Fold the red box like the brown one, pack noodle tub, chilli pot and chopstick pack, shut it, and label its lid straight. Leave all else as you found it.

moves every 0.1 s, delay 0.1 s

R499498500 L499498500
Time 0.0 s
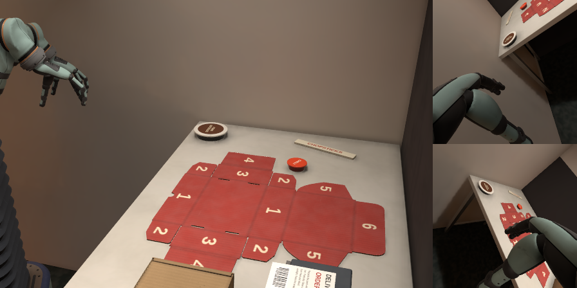C527 R407615535500600500598500520081t513490603i518589604m503590605e345629512 L388637614500600500402500480080t513510603i518411604m503410605e303632611

R501494507500493500500e508497497 L505489502500505500500e512500509
R504488517500482500500e522493491 L513474505500513500500e531498524
R507484522500476500500e531488484 L519464507500518500500e542494532
R508483524501475500500e535484479 L521462508500520500500e545489535
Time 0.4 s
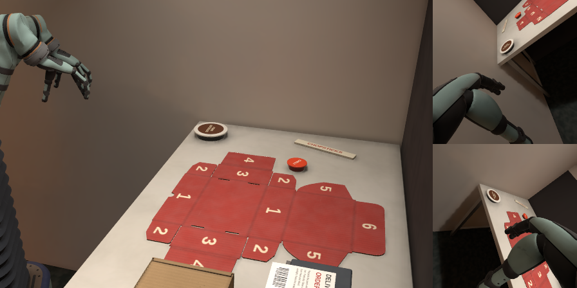C527 R410610542500600499589500546081t513490603i518589604m503590605e353626508 L394625616500600500400500501080t513510603i518411604m503410605e315631619

R508483523501475500500e536481477 L521462508500520500500e545484538
R506483523501474500500e535478479 L520461507500520499500e543479544
R505482523501474500500e532476485 L519460507499520499500e539472552
R506482523501475500500e527478498 L518461507499519500500e535467546
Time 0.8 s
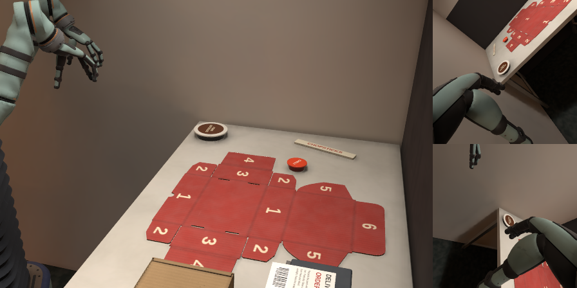C527 R414603552500600499565501576081t513490603i518589604m503590605e369616499 L404608619500600501405500531080t513510603i518411604m503410605e335621638

R504486517501481500500e517486506 L513472506499514500500
R501493507 L505487503
R499497501 L499496499
hold
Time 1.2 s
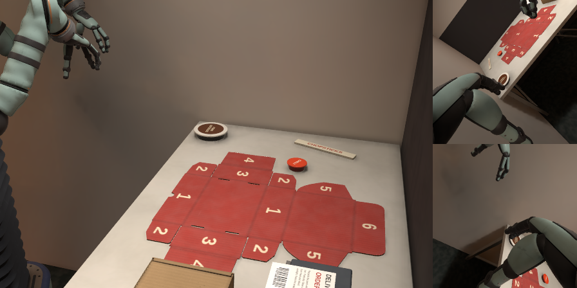C527 R415601556500600500555500583081t513490603i518589604m503590605e373612500 L407603621500600500408500539080t513510603i518411604m503410605e341615645

hold
hold
hold
R499498500
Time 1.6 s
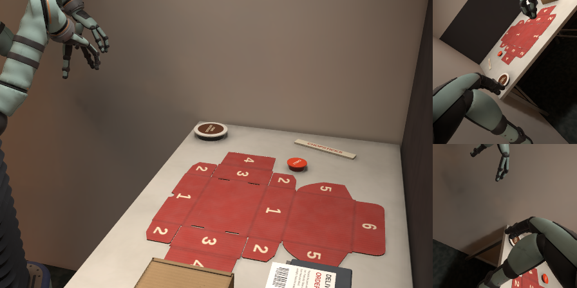C527 R415601556500600500555500583081t513490603i518589604m503590605e373612500 L407603620500600500408500539080t513510603i518411604m503410605e341615645

hold
L498498499
hold
hold
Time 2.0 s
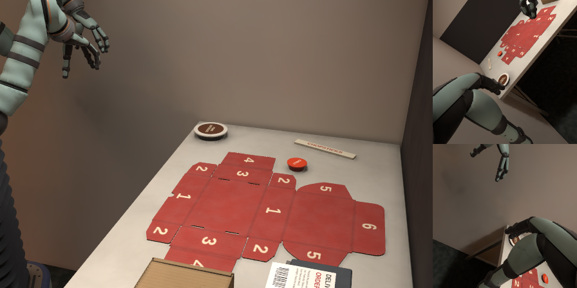C527 R415601556500600500555500583081t513490603i518589604m503590605e373612500 L406603620500600500408500539080t513510603i518411604m503410605e341615645

hold
B504497496
B512493490
B519488484
B526483478
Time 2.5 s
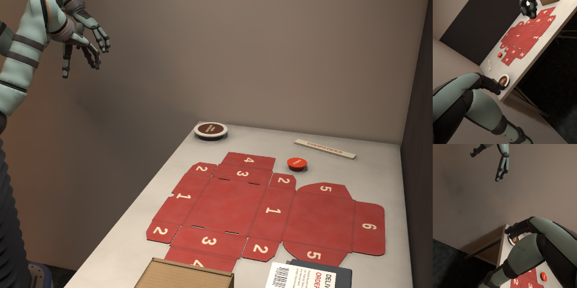C527 R417600553500600500557500582081t513490603i518589604m503590605e377612496 L410603618501600500409501541080t513510603i518411604m503410605e349615642

B533478472
B539474467
B544471462
B548468459
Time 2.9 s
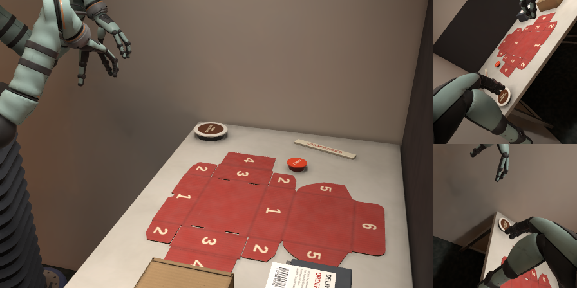C527 R437601531500600500566500575081t513490603i518589604m503590605e388612481 L437603596500600500414500551080t513510603i518411604m503410605e375615628

B551465456
B553463453
B555462452
B556462452
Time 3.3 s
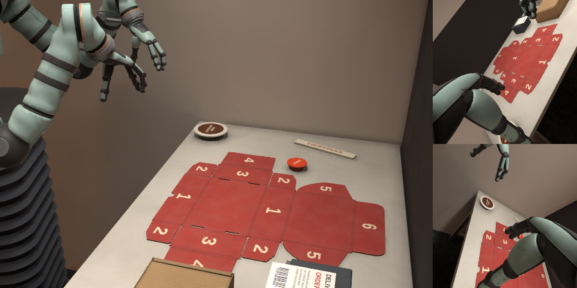C527 R457601500500600500576500565081t513490603i518589604m503590605e402612457 L466603564500600500422500563080t513510603i518411604m503410605e410615605

B555462452
B554463453
B551465455
B548468458
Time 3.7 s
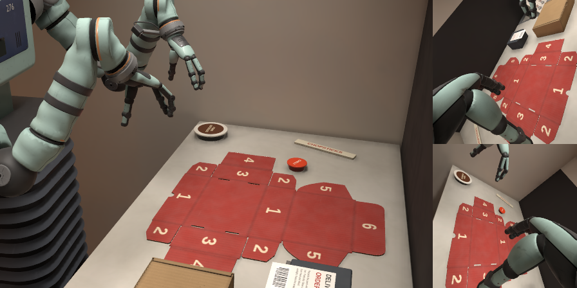C527 R473601465500600500584500554081t513490603i518589604m503590605e412612431 L492604527500600500432500573080t513510603i518411604m503410605e442615577

B544470462
B539474467
B533478472
B527482477
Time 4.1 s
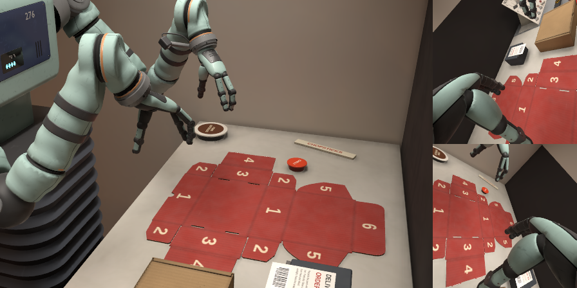C527 R481601438500600500590500544081t513490603i518589604m503590605e417612412 L507604498500600500440500580080t513510603i518411604m503410605e462615553

B520487482
B512492489
B505497496
hold
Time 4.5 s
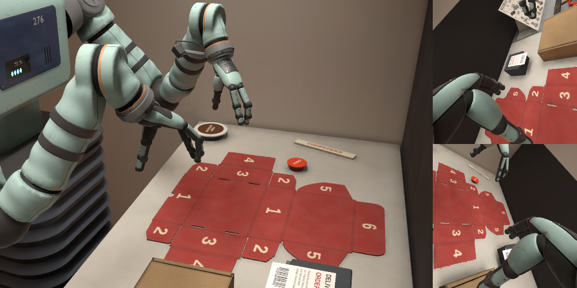C527 R483601429500600501591500541081t513490603i518589604m503590605e418612405 L511604488500600500443500582080t513510603i518411604m503410605e469615545

hold
hold
hold
hold
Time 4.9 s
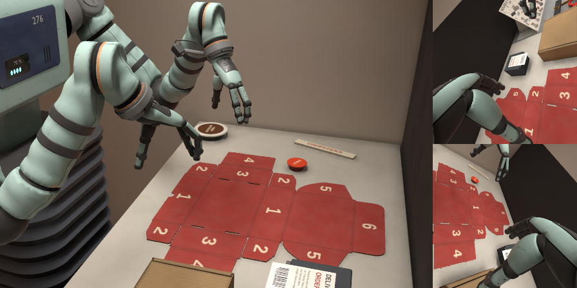C527 R483601430500600500591500541081t513490603i518589604m503590605e418612405 L510603489500600500443500582080t513510603i518411604m503410605e469615545

hold
hold
hold
hold
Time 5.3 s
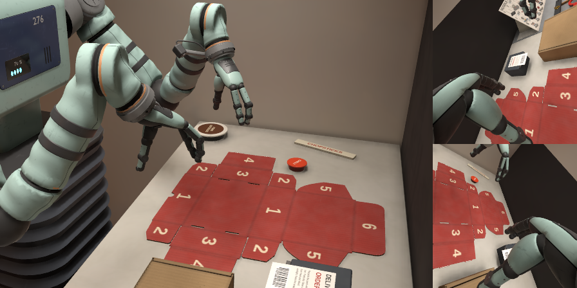C527 R483601430500600500591500541081t513490603i518589604m503590605e418612405 L511603489500600500443500582080t513510603i518411604m503410605e469615545

hold
R500503500e497495481 L500503500e509497516
R500509500e493490459 L500510500e518495535
R499517500e493490453 L499517500e522496541
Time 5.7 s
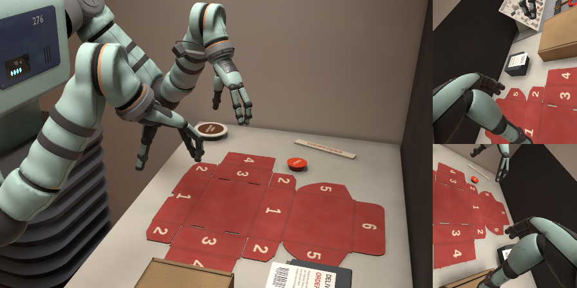C527 R483602430500600500591500541081t513490603i518589604m503590605e416610397 L511605489500600500443500582080t513510603i518411604m503410605e472614552

R500522500e493493457 L499522500e521497539
R500525500e495495465 L500525501e518499533
R499522500501500500500e497498473 L500522501e515500525
R498518500e500500479 L499518501499500501500e514502518
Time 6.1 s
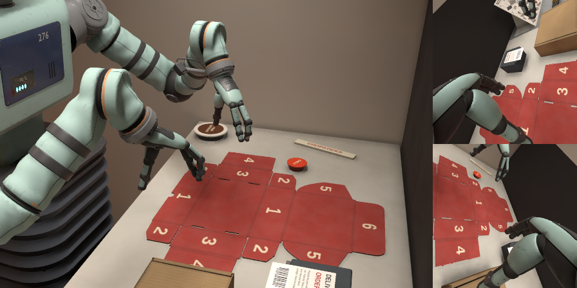C527 R484614430499600500591501541081t513490603i518589604m503590605e414609381 L511616489500600500443500582080t513510603i518411604m503410605e480614567

R498518500e501501482 L498518501e513502516
R499518500e503502484 L498518500e513502514
R499518500e503501485 L499518500e513501513
R499518501e503500485 L499517500e513500512
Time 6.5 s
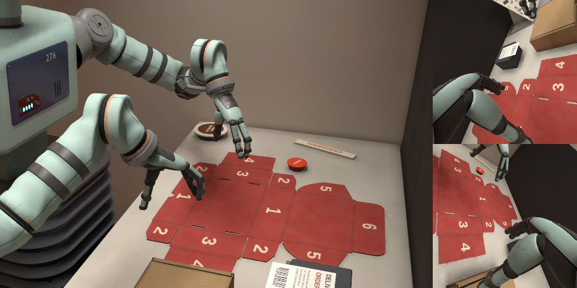C527 R483624430499600500591501541081t513490603i518589604m503590605e414609373 L511627489499600500443500582080t513510603i518411604m503410605e486615574

R499516501e504497485 L499516501e513497512
R498512500e505495486 L498513501e514493511
R498505500e504490488 L498505501500500499500e513488509
R498499501e502488493 Le507487506
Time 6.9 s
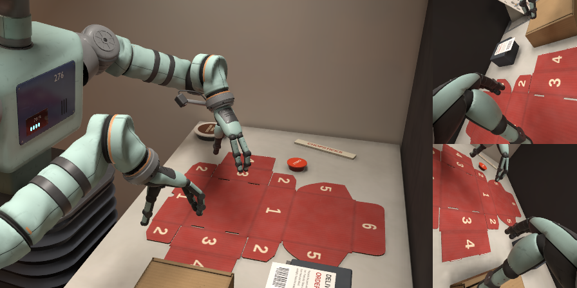C527 R483630430499600500591500541081t513490603i518589604m503590605e416607366 L511633489500600500443500582080t513510603i518411604m503410605e492611579

Re500493498
hold
hold
hold
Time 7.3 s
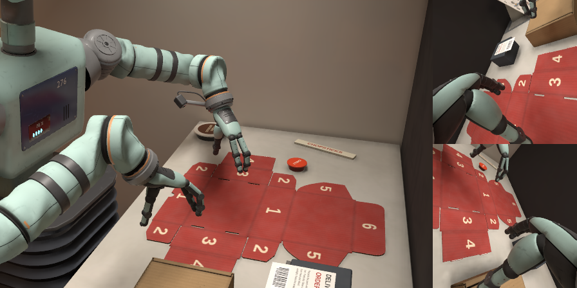C527 R483629430500600500591500541081t513490603i518589604m503590605e415604366 L510632489500600500443500582080t513510603i518411604m503410605e493609579

B503502500
L499499500 B512509500
B525518501
R505500502499500500500 B533524501
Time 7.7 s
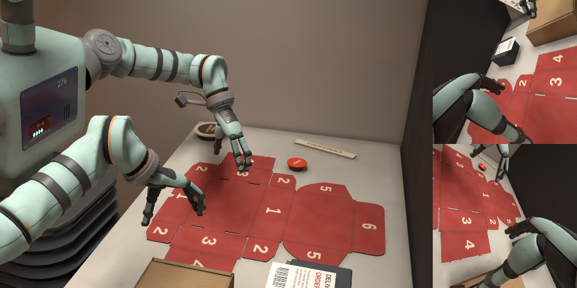C527 R486629431500600501591499541081t513490603i518589604m503590605e422605368 L513631490501600500443500582080t513510603i518411604m503410605e499609581

R507501503 B534525501
B528521501
B516511501
hold
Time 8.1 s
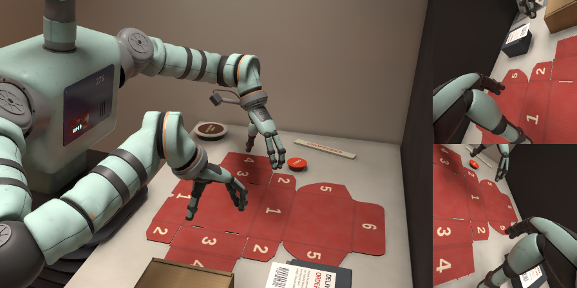C527 R506630437499600500591501541081t513490603i518589604m503590605e437604372 L533633496499600500443500582080t513510603i518411604m503410605e513609586

hold
hold
hold
hold
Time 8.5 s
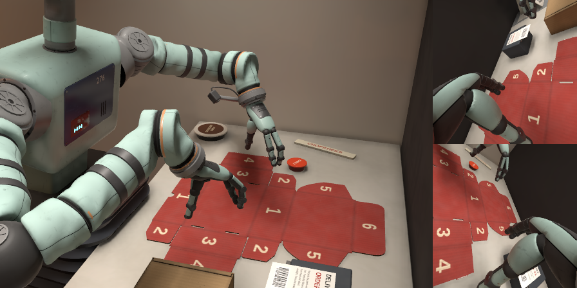C527 R503629436500600500591500541081t513490603i518589604m503590605e436604371 L530632495501600500443500582080t513510603i518411604m503410605e513609585

hold
hold
hold
hold
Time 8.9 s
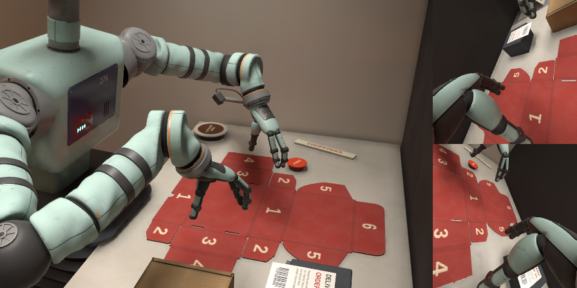C527 R504630436500600500591500541081t513490603i518589604m503590605e437604371 L531632495500600500443500582080t513510603i518411604m503410605e513609585

hold
Lm500501500
Li498500500m500516499
Li497500500m500537488
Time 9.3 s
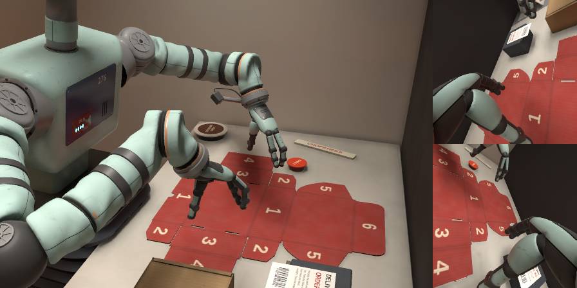C527 R504630436500600500591500541081t513490603i518589604m503590605e437604372 L531632495500600500443500582080t513510603i518411604m503412605e513609585

Li496500500m501546468
Li497500500m502534463
hold
hold
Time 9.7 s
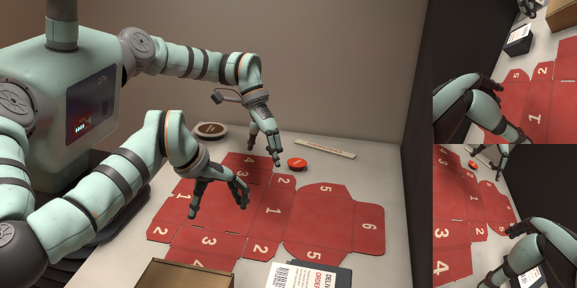C527 R504630436500600500591500541081t513490603i518589604m503590605e437604372 L531632495500600500443500582062t513510603i514411604m505462572e513609585

Lm500501494
hold
Rt506503501i500503499m500501500
Rt531522501i501508497m500508499
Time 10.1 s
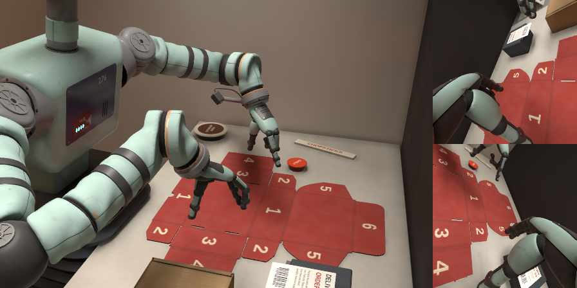C527 R504630436500600500591500541081t513490603i518589604m503590605e437604372 L531632495500600500443500582061t513511603i513411604m505463563e513609585

Rt548548489i503520488m500521494
Rt541569472i504526481m500528489
Rt509574461i504523481m500525486
Rt487554468i502514487m500518487
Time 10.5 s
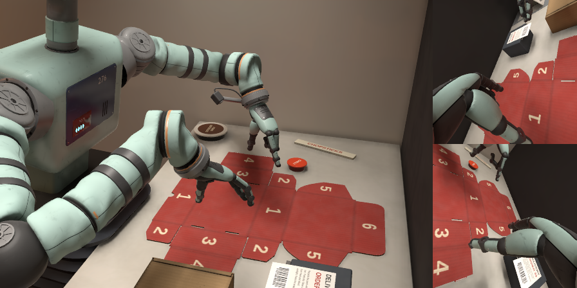C527 R504630436500600500591500541045t568558579i521613590m503619595e437604372 L531632495500600500443500582061t513511603i513411604m505464563e513609585

Rm500510491
Rt487510496
Rt493504499i500503496m500502497
R506505510499502499500m500502497 L508504506499503499500t500494501i500506501
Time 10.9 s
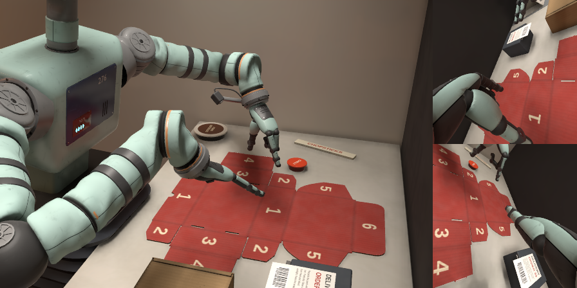C527 R504630436500600500591500541024t548586563i522619584m503627588e437604372 L531632495500600500443500582061t513511603i513411604m505464563e513609585

R517515524499506497500 L523513514498508497500t500491500i499511498
R524521533498508496500 L533520520498510496500t500488495i500512493
R526522536498509495500 L535522522498511496500t500490492i500509491
R526522536498509495500t501500500 L534521521497511496500t500487498i500507502m500500498
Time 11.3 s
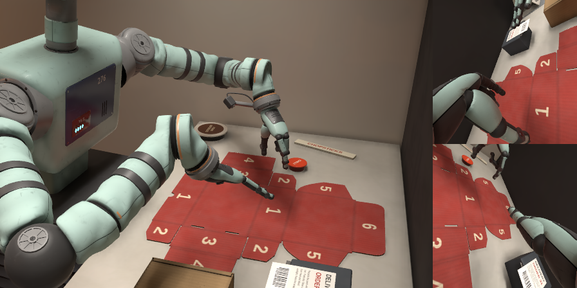C527 R514639448505600497595497531023t546587563i522619584m503627588e450613382 L544640502504600496455505589040t513497600i513426599m505464563e507615591

R525522535498508495500 L533520520497511495500t500500498i500499499m500500499
R524522534498508494500 L533520519498511495500t500498498i500501499e494515497
R525522534498509494500 L533520519498512495500t501487496i502514495m500500499
R526523535498509495500t499500500 L533521520498512495500t500502497i500498497m500500501
